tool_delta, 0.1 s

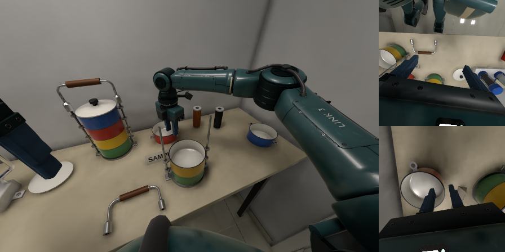R -73 335 405, 0 100 1, 73 0 -69, 34. L -236 138 82, 0 100 0, -98 0 -20, 110. Base. Camera 401, 0 61 79, 100 0 0

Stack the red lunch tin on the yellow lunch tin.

R499501517500500501500 L500500500 B500500500
